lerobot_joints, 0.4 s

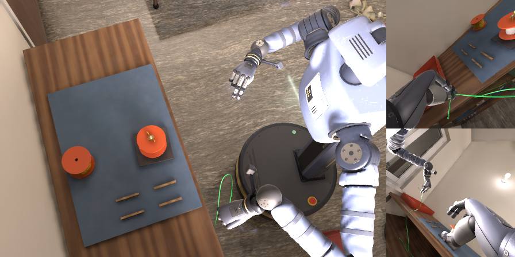R joints -41 34 6 131 132 -35 -102, 328 -144 949, 52 67 -53, 33 42 85, 43, tips 15 18 124, 24 76 125, 6 75 125, -10 40 66, -21 39 59. L joints 49 75 -49 133 49 -79 62, 458 305 997, 0 2 -100, -99 -12 -1, 0, tips 16 -44 125, 24 -51 126, 7 -48 126, -10 -43 56, -22 -42 51. Torso joints 714. Base. Camera 620 506 2355, -7 -36 -93, -99 15 1
{"right_j1.pos": -41.1, "right_j2.pos": 34.2, "right_j3.pos": 6.1, "right_j4.pos": 131.3, "right_j5.pos": 131.8, "right_j6.pos": -34.9, "right_j7.pos": -101.5, "right_grip.pos": 44, "right_thumb_x.pos": 15.1, "right_thumb_y.pos": 18.0, "right_thumb_z.pos": 124.2, "right_index_x.pos": 23.7, "right_index_y.pos": 75.8, "right_index_z.pos": 125.4, "right_middle_x.pos": 6.3, "right_middle_y.pos": 75.5, "right_middle_z.pos": 125.1, "right_ring_x.pos": -10.0, "right_ring_y.pos": 40.1, "right_ring_z.pos": 65.8, "right_little_x.pos": -21.5, "right_little_y.pos": 39.3, "right_little_z.pos": 59.2, "left_j1.pos": 48.6, "left_j2.pos": 74.9, "left_j3.pos": -49.4, "left_j4.pos": 132.9, "left_j5.pos": 49.5, "left_j6.pos": -79.5, "left_j7.pos": 61.6, "left_grip.pos": 0, "left_thumb_x.pos": 15.8, "left_thumb_y.pos": -44.2, "left_thumb_z.pos": 125.4, "left_index_x.pos": 23.7, "left_index_y.pos": -51.3, "left_index_z.pos": 126.0, "left_middle_x.pos": 6.7, "left_middle_y.pos": -47.6, "left_middle_z.pos": 125.9, "left_ring_x.pos": -10.1, "left_ring_y.pos": -43.2, "left_ring_z.pos": 56.0, "left_little_x.pos": -21.9, "left_little_y.pos": -41.9, "left_little_z.pos": 51.0, "t1.pos": 713.5, "forward.pos": 0.0, "left.pos": 0.0, "turn_left.pos": 0.0}

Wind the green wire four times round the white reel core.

{"right_j1.pos": -41.2, "right_j2.pos": 34.4, "right_j3.pos": 6.2, "right_j4.pos": 131.6, "right_j5.pos": 131.8, "right_j6.pos": -34.7, "right_j7.pos": -101.2, "right_grip.pos": 45, "right_thumb_x.pos": 15.1, "right_thumb_y.pos": 17.2, "right_thumb_z.pos": 124.4, "right_index_x.pos": 23.9, "right_index_y.pos": 76.3, "right_index_z.pos": 125.6, "right_middle_x.pos": 6.3, "right_middle_y.pos": 75.4, "right_middle_z.pos": 125.1, "right_ring_x.pos": -10.0, "right_ring_y.pos": 40.1, "right_ring_z.pos": 65.6, "right_little_x.pos": -21.2, "right_little_y.pos": 39.3, "right_little_z.pos": 59.3, "left_j1.pos": 62.5, "left_j2.pos": 71.2, "left_j3.pos": -44.6, "left_j4.pos": 130.4, "left_j5.pos": 63.5, "left_j6.pos": -88.5, "left_j7.pos": 46.3, "left_grip.pos": 0, "left_thumb_x.pos": 17.8, "left_thumb_y.pos": -69.2, "left_thumb_z.pos": 115.3, "left_index_x.pos": 20.1, "left_index_y.pos": -37.9, "left_index_z.pos": 120.6, "left_middle_x.pos": 4.3, "left_middle_y.pos": -36.0, "left_middle_z.pos": 119.1, "left_ring_x.pos": -10.2, "left_ring_y.pos": -43.5, "left_ring_z.pos": 55.8, "left_little_x.pos": -21.2, "left_little_y.pos": -41.2, "left_little_z.pos": 51.2, "t1.pos": 711.8, "forward.pos": 0.0, "left.pos": 0.0, "turn_left.pos": 0.0}
